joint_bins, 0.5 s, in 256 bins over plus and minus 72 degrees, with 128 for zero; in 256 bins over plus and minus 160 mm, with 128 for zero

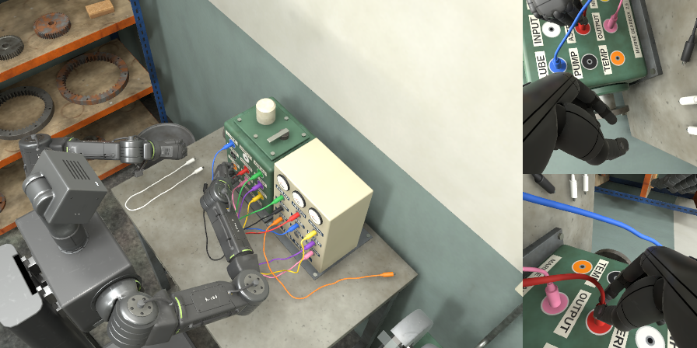R joints 59 13 -79 94 15 -44 -17, 569 128 145, 84 2 -54, -2 100 0, 0, tips 13 31 105, 14 46 106, 6 37 54, -8 36 48, -18 35 44. L joints -4 67 -11 135 19 -57 -7, 471 318 155, 53 51 -67, -69 72 0, 9, tips 12 -24 104, 13 -55 105, 5 -36 62, -8 -34 56, -18 -33 50. Torso joints 791. Base. Camera 73 -689 1464, 34 47 -81, 80 -60 -1

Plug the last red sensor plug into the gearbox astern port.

128 128 128 129 128 127 128 0 127 124 129 127 133 130 128 128 130 128 127 130 129 128 130 127 128 128 128 128 128 128 30 128 128 128 128 128 128 128 128 128 128 128 128 128 128 128 128 128 128 128
